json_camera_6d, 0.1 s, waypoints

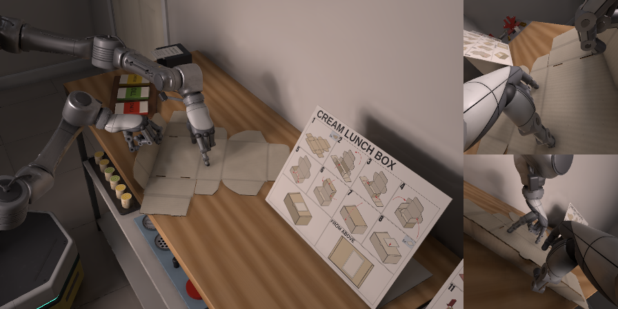R -244 -24 1451, 41 74 54, 91 -31 -27, 27, tips 15 21 122, 17 80 123, 7 47 80, -11 44 71. L -101 -9 1509, 1 80 60, -43 -54 72, 75, tips 9 12 132, 16 -111 134, 6 -47 81, -11 -43 72. Base. Camera 920, 0 -80 -60
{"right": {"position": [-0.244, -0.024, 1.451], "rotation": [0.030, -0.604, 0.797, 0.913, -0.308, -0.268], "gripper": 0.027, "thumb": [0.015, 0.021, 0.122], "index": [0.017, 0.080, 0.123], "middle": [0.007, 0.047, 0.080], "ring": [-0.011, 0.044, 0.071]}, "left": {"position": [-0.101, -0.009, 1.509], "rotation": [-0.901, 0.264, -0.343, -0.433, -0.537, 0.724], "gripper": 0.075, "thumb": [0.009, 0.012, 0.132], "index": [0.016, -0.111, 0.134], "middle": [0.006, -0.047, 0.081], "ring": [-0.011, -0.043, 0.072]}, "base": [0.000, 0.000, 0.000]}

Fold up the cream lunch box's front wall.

{"right": {"position": [-0.214, -0.032, 1.445], "rotation": [0.030, -0.606, 0.795, 0.870, -0.376, -0.320], "gripper": 0.024, "thumb": [0.015, 0.022, 0.122], "index": [0.017, 0.079, 0.124], "middle": [0.007, 0.047, 0.081], "ring": [-0.011, 0.044, 0.071]}, "left": {"position": [-0.102, 0.004, 1.520], "rotation": [-0.899, 0.259, -0.352, -0.437, -0.548, 0.713], "gripper": 0.061, "thumb": [0.010, 0.006, 0.133], "index": [0.019, -0.098, 0.138], "middle": [0.006, -0.047, 0.081], "ring": [-0.010, -0.043, 0.072]}, "base": [0.000, 0.000, -0.001]}
